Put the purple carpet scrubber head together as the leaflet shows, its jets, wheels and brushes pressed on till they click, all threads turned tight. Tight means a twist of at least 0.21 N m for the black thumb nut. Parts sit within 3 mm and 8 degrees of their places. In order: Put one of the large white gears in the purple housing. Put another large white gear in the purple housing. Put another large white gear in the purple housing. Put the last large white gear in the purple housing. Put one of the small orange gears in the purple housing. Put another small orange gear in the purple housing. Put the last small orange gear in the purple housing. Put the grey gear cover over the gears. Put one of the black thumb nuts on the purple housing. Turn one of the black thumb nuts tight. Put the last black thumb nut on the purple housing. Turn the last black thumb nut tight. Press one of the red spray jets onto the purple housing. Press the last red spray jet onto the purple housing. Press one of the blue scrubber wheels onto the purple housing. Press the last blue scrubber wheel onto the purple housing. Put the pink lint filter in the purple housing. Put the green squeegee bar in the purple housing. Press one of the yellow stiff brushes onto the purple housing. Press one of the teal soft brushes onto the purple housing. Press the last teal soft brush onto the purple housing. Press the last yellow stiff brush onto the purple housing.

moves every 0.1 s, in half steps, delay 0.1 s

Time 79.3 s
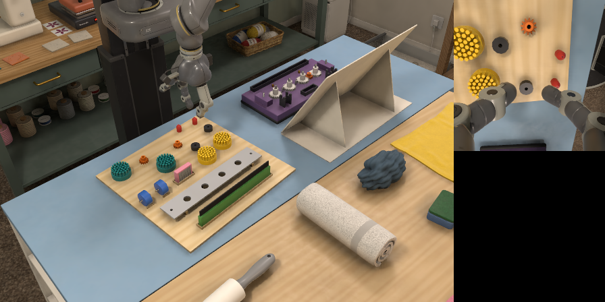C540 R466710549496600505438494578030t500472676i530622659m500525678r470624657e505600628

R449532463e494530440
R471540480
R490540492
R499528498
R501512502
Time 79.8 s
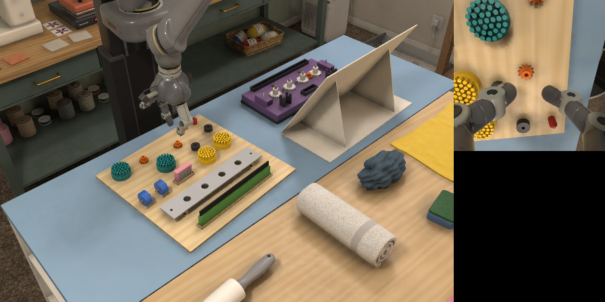C540 R454718540496600505437494577030t500472676i530622659m500525678r470624657e503606613

R501502502500500500500
hold
hold
R499518498501500502500
R499536498
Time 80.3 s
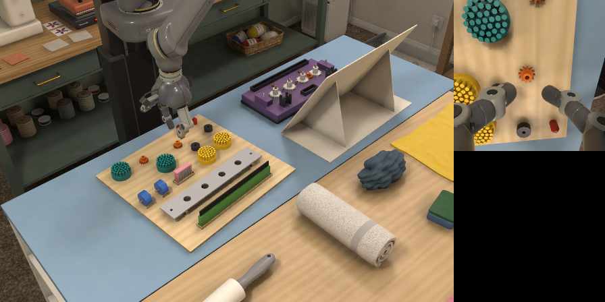C540 R454720540496600505437494577030t500472676i530622659m500525678r470624657e503607612

R499542498
R500538500
R499530503
R500522500
R500510500
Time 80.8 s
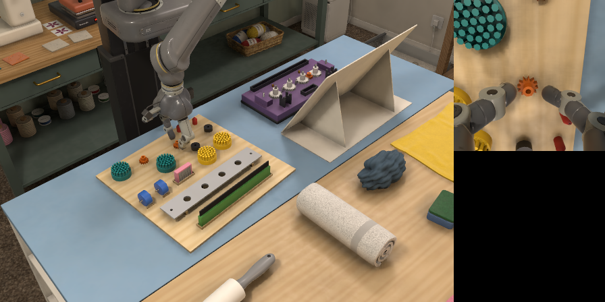C540 R454730540495600506437493577030t500472676i530622659m500525678r470624657e504613609

hold
hold
R500500500t500504500i500502498m500495500
Rt500505500
Rt500505500m500495500
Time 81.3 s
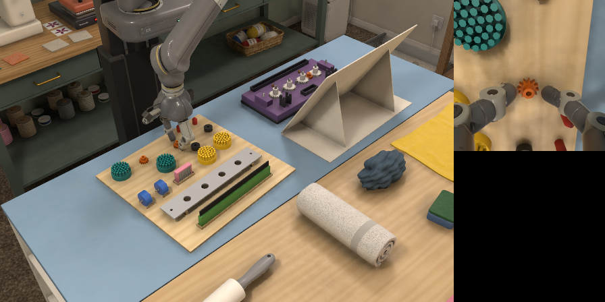C540 R454731540495600505437493577026t500474676i530622660m500523678r470624657e504614608

Rt500505500m500494500
Rt500505500m500494500
Rt500505500m500494500
Rt500502500m500499500
Rt500502499m500495498r500499501
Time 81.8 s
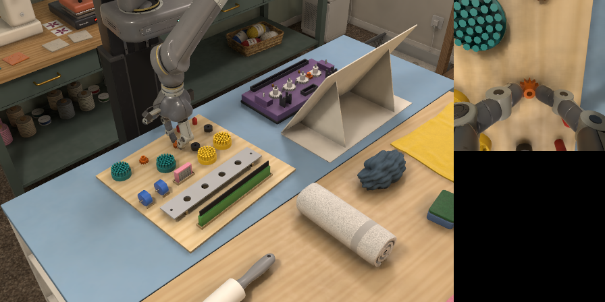C540 R454731540495600505437493577014t500480676i530621660m500517679r470624657e504614608

Rt500504498i500499500m500492496r500494505
Ri500497502r500493506
Rt500505498i500497503m500491497r500492506
Rt500505498i500498501m500491497r500492506
Rt500506498i500498501m500490497r500492506
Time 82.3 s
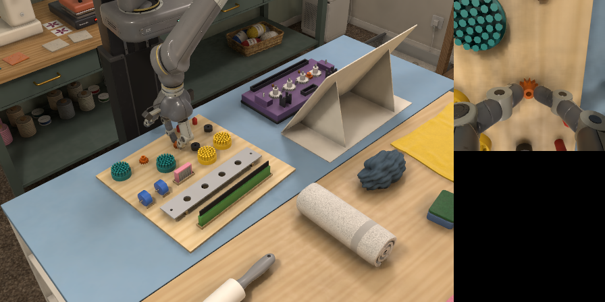C540 R454731540495600505437493577010t500481675i530615665m500515677r470616663e504614608

R500498500t500507498i500495503m500489496r500492505
R500482500i500492505r500492505
R503464501i500492505r500492505e500484514
R515450512i500492505r500492505e503474531
R531444523500502500500i500492505r500492505e505462549
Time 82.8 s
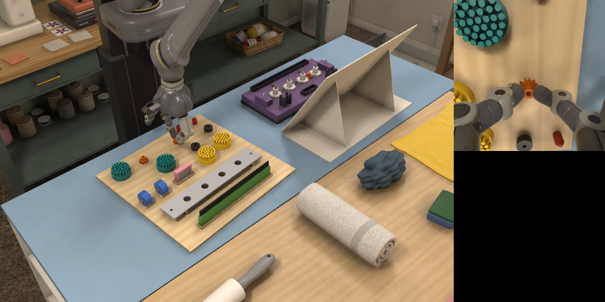C540 R454726540495600505437493577010t500482675i530607670m500515678r470605671e504612610

R556454541i500492504r500494503e510462569
R576470554500502500500e515470585
R587482561500504500500e516480589
R589488563i500496501r500497501e512484587
R587490561502504499500e505484584
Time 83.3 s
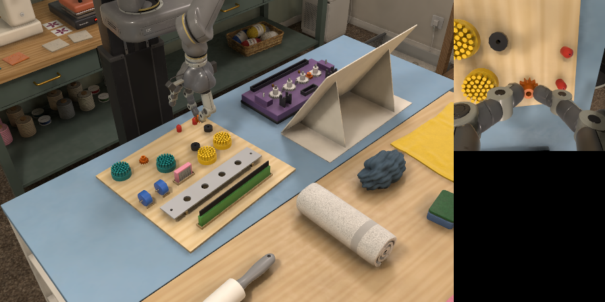C540 R473716554496600505439494579010t500482675i530597675m500515678r470597675e507603631

R586490559502504499500
R587488561
R587488561500504500500
R586490562e492490571
R587490561502504499500e492494566
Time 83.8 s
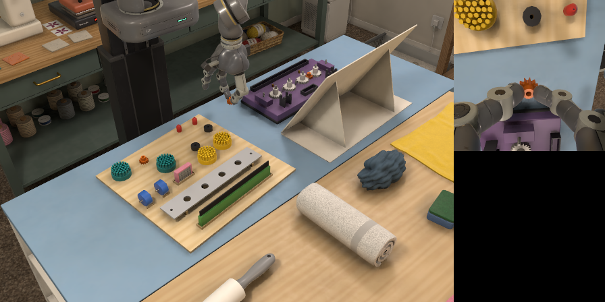C540 R497713571496600504442494582010t500482675i530594676m500515678r470595676e506598654

R587490561502504499500e489494561
R586490562502504499500e487494555
R587488561501504497500
R587488561
R587490561500502500500
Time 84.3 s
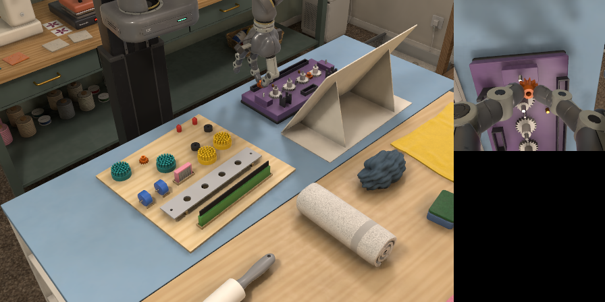C540 R521710589497600504446494584009t500482675i530594676m500515678r470595676e503597670

R587490561500504500500e493506538
R587492561e495510534
R582498560502502499500
R567516548
R546534533499502498500
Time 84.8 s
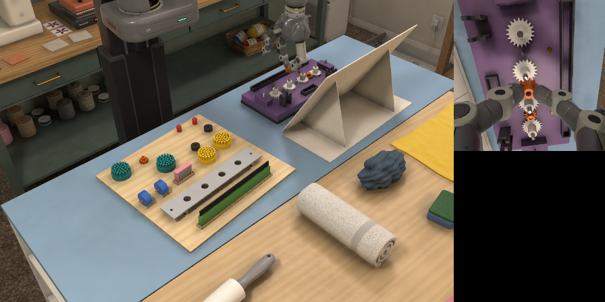C540 R545708606496600504448494585009t500482675i530594676m500515678r470595676e501599680

R522542517
R508536505
R499520498
R498506497
hold
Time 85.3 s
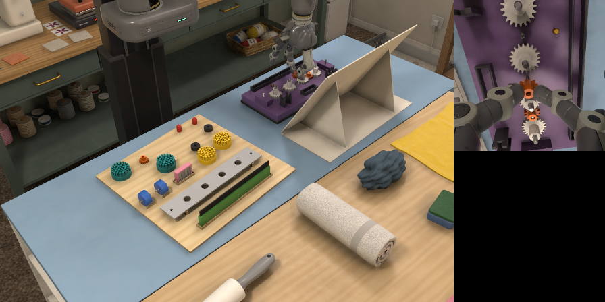C540 R549717609497600504449495586009t500482675i530594676m500515678r470595676e503604681

hold
R500506500502498499500
R500514500503496498500
R499516498503496498500
R499516498
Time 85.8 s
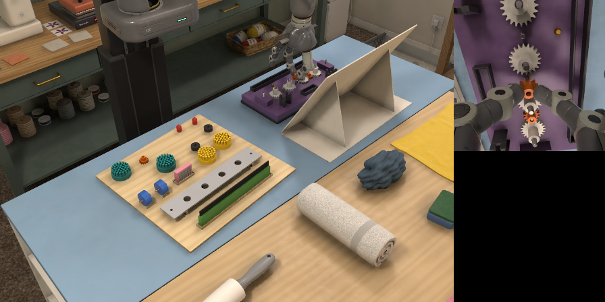C540 R549719609498600505447494585009t500482675i530594676m500515678r470595676e504604680

R498516501
R499518503
R500520500
R502516499
R500508500
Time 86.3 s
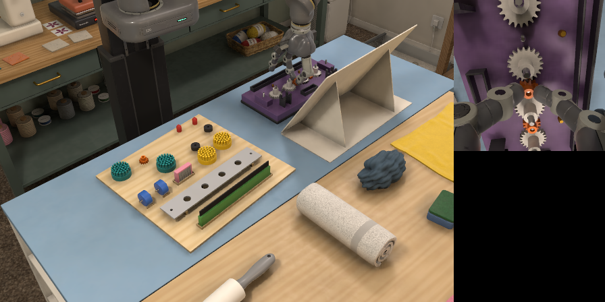C540 R549724609498600506446494584009t500482675i530594676m500515678r470595676e505607679

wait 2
R499500498t500503499m500494498
Rt500501500m500499500
Rt500498500m500502500
Rt500497500m500503500
Rt500496500m500504500
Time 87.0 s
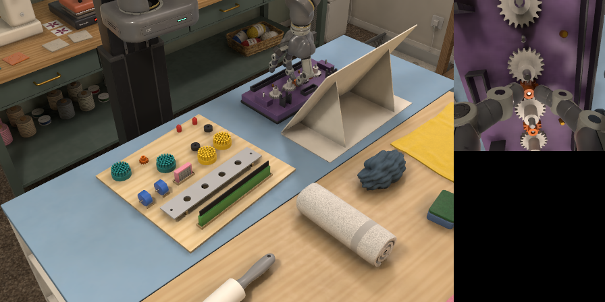C540 R549724609498600506446494584011t500481676i530594676m500516678r470595676e506607679

Rt500494500i500509496m500505500r500509496
Ri500519490m500505500r500519490
Rt500498500i500518490r500519489
R500500500i500516489r500514490
Ri500513491r500510492
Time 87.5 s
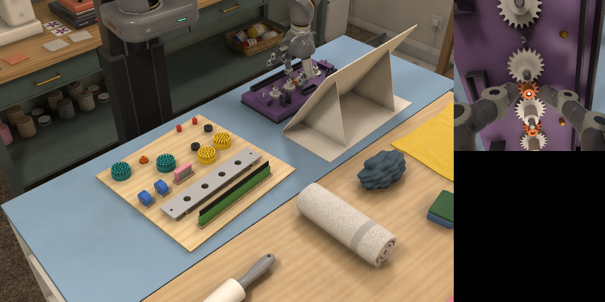C540 R549724609498600506446494584023t500475675i530607670m500521678r470608670e506607679

R500492500i500510493r500510492e499502506
R500474500i500506495
R493458497t500497500m500503500r500504496
R481446488i500502498
R461450472501502502500r500501499
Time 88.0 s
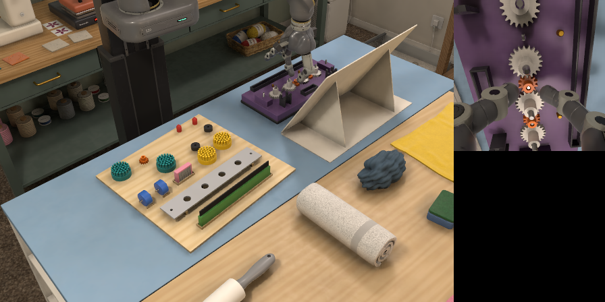C540 R549719609498600506446494584025t500475676i530623658m500523678r470624658e504605680

R436468455
R420484444500502500500e497484480
R415492442500502500500
R414498441
R415500440499504503500
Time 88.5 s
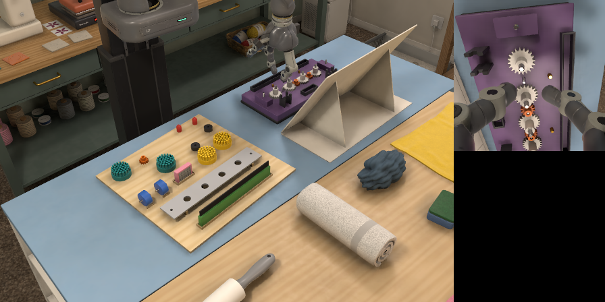C540 R531711597498600506448494585029t500473676i530625657m500525678r470625657e502598675

R415498440e509498461
R414498441500504500500e510500459
R415498442500504500500
R416498441499504503500
R415498440
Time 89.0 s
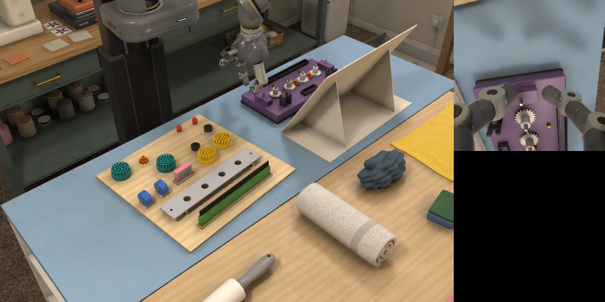C540 R508711580498600507450493587029t500473676i530625657m500525678r470625657e504596663

R414500441498504501500e509506438
R416500441500504500500e506508435
R416498441500504500500e503508430
R414498441498504501500
R414498441499504503500
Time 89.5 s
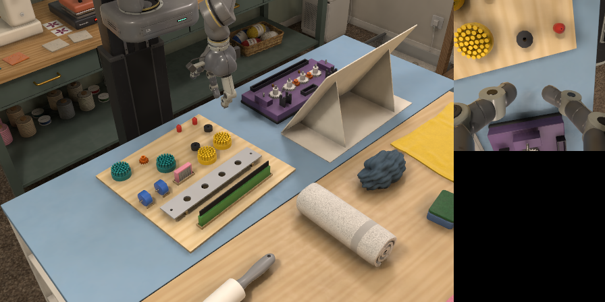C540 R487711565498600507453493588029t500473676i530625657m500525678r470625657e506597644

R414498441499504503500
R415498440e488514420
R416498441500504500500e485516420
R415498442e480516418
R416500441498502501500
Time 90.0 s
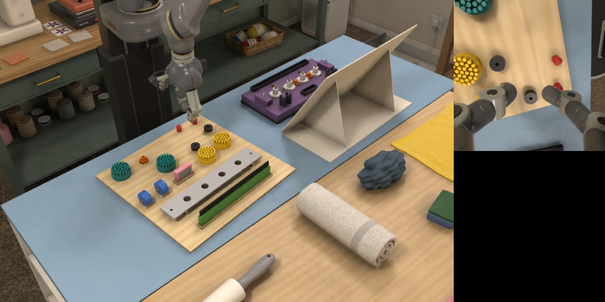C540 R461710546498600507456492590029t500473676i530625657m500525678r470625657e503600621

R415500442498504501500
R415500442
R415504440498502501500
R428518448498502501500
R450534465e479534447
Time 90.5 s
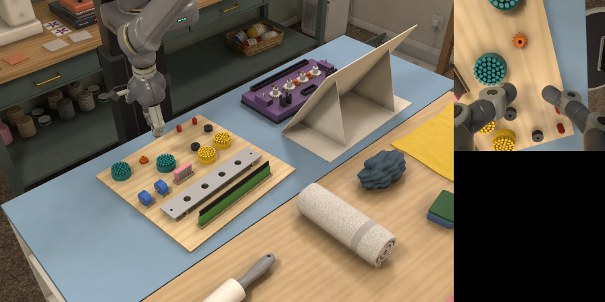C540 R438711529498600507458492591029t500473676i530625657m500525678r470625657e493604598

R472540482498502501500
R491540494
R497528499
R500512500
hold
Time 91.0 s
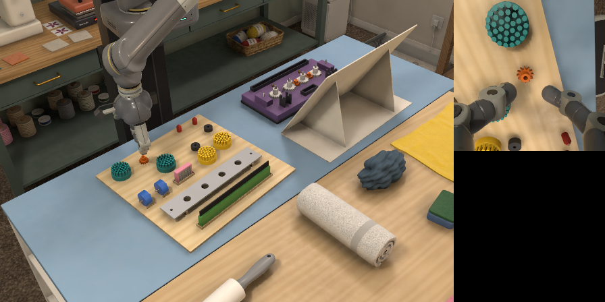C540 R430720524497600507460492591029t500473676i530625657m500525678r470625657e490611589

hold
hold
R500516500
R502532499
R502540499
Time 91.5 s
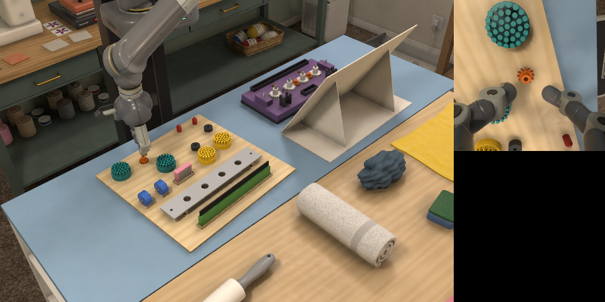C540 R430722524497600507460493591029t500473676i530625657m500525678r470625657e490612588

R500538500
R500530500
R500520500
R500510500
hold
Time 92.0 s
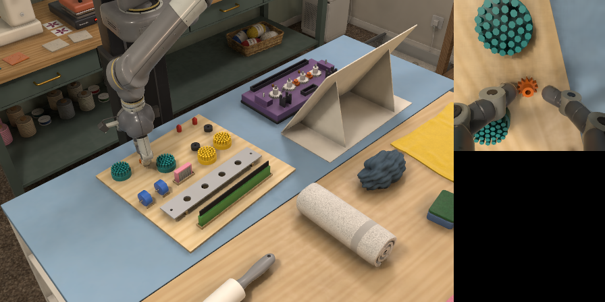C540 R430731524497600507460493591029t500473676i530625657m500525678r470625657e490617586

hold
Rt500503500m500496500
Rt500504500m500495500
Rt500504500m500495500
Rt500504500m500495500
Rt500504500m500495500
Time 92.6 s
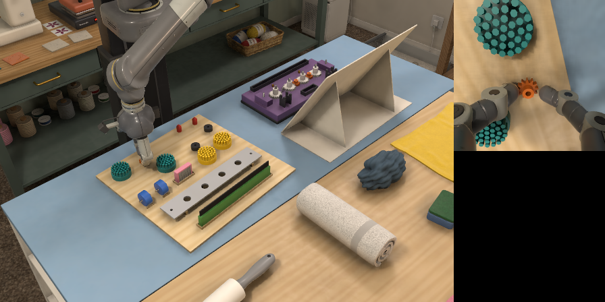C540 R430731524497600507460493591022t500476676i530625657m500521678r470625657e490617586

Rt500504500m500495500
Rt500504500m500495500
Rt500504501m500494500
Rt500499500
Rm500493499
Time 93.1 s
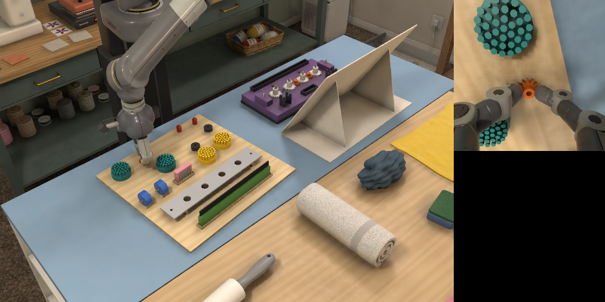C540 R430731524497600507460493591012t500480676i530625657m500516679r470625657e490617586

Rt500503499i500499501m500495498r500499501
Rt500507498i500495504m500491496r500495504
Rt500510497i500493506m500488494r500493506
Ri500492506r500493506
Ri500492506r500492506
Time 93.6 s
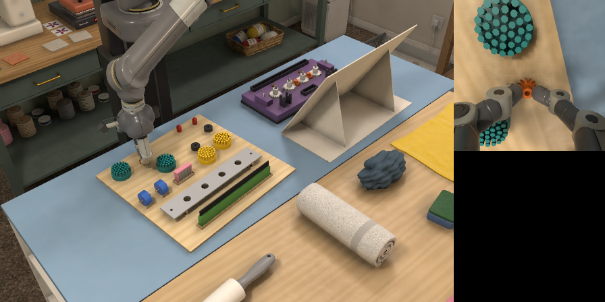C540 R430731524497600507460493591009t500480676i530621660m500513678r470621660e490617586

Ri500492506r500492506
Ri500492505r500492506
Ri500492505r500492505
Ri500492505r500492505
R500498500i500492505
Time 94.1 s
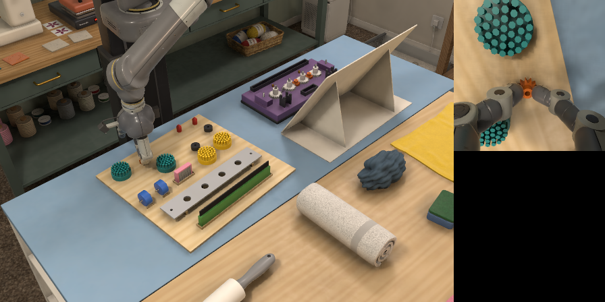C540 R430731524497600507460493591009t500481676i530608669m500513678r470609669e490617586

R500484500i500492505r500494503
R502464503i500492504e507484515
R515448512500498500500r500495502
R533444522500496500500r500495502
R558456540500494500500i500497501r500495502
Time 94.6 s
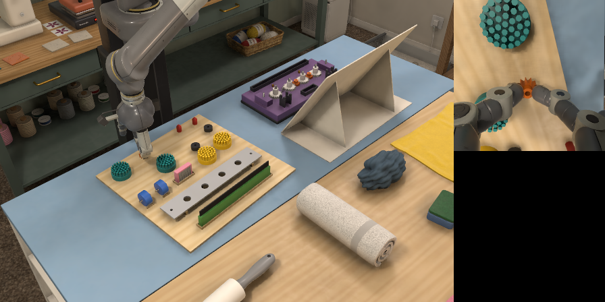C540 R432724525497600506459493591009t500481676i530597675m500513678r470600674e491613589

R579472555500494500500
R589484560500494500500
R590488562500492500500e540482591
R587490561501492502500e535486591
R587490561503492501500e527484589
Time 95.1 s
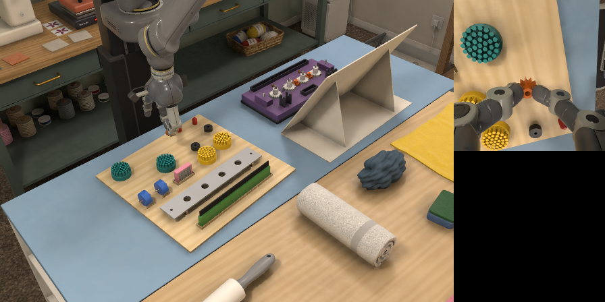C540 R452716539497600505454494588009t500481676i530594676m500513678r470595676e501604612

R587490561502492499500e520482589
R587490561502490499500e514482588
R589490563502490499500e509482586
R589490560502490499500e505484584
R589490560502490499500
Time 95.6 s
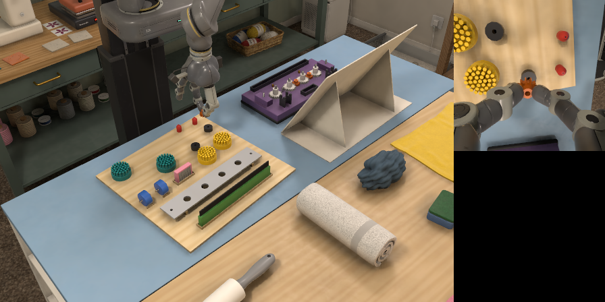C540 R477713557496600505446494584009t500481676i530594676m500513678r470595676e506600637

R587490561502490499500
R587490561500492500500
R589490560499492498500e492494571
R589490560501490497500e490496563
R586490559502490499500e487496555
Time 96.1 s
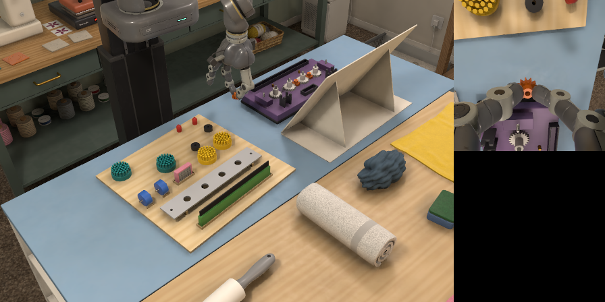C540 R501710574496600504439494579009t500481676i530594676m500513678r470595676e505596659

R586490559502492499500e488496550
R590490562502492499500e489498547
R590494562500492500500
R585500558500494500500
R566518546502494499500
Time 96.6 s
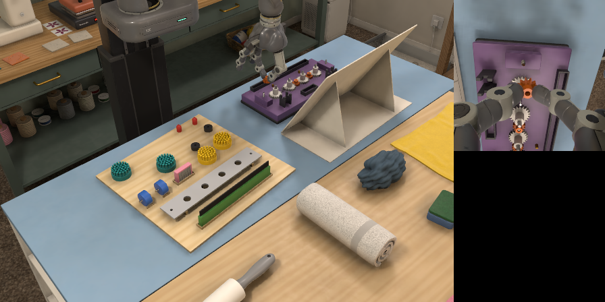C540 R526708591496600504433494574009t500481676i530594676m500513678r470595676e501596674

R548534531
R524540516501498497500
R505536504
R499520498
R499506498
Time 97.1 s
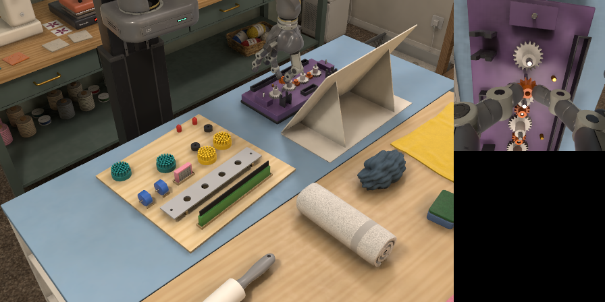C540 R537715599496600504431494572009t500481676i530594676m500513678r470595676e503601677

hold
hold
R500508500501496502500
R500516500504494502500
R500518500504496502500
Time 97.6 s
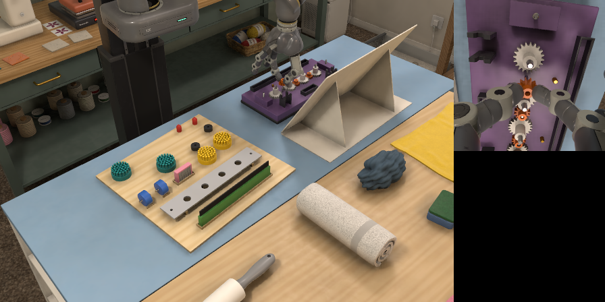C540 R537717599496600504430494571009t500481676i530594676m500513678r470595676e504602676

R499516498e509516499
R500516500
R501516502
R500518500
R498516501
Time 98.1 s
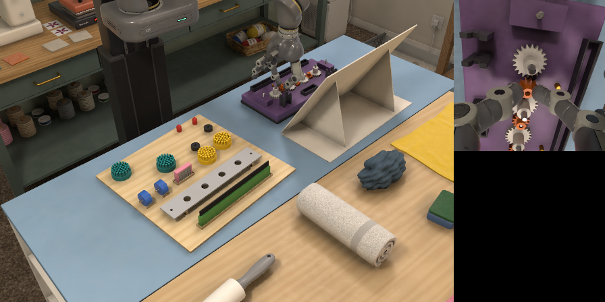C540 R537722599494600506429492570009t500481676i530594676m500513678r470595676e506606675

R500510500
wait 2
Rt500506498m500492497
Rt500502499m500497499
Rt500499500m500501500
Rt500498500m500502500
Rt500496500m500503500
Rt500495500m500504500
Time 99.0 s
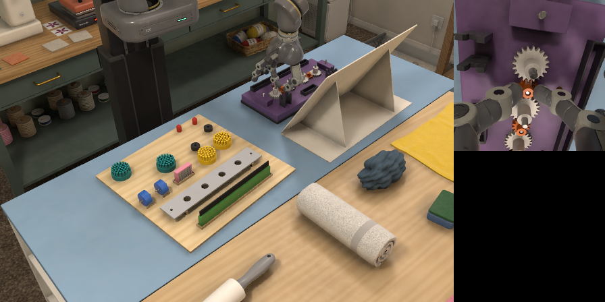C540 R537724599495600506429492570011t500480676i530594676m500515678r470595676e507607674

Rt500493500i500514493m500507500r500514493
Rt500493500i500517491r500520489
Rt500496500i500517490r500520488
Rt500501500i500516489r500515489
R499496498i500514490r500510491
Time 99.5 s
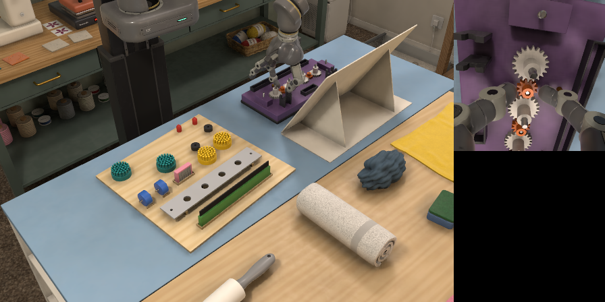C540 R537725599495600506429492570026t500472676i530609668m500522678r470613666e507607674

R500482500i500510492r500507494
R497466499i500505495
R491448494r500503498
R486436485
R480436475
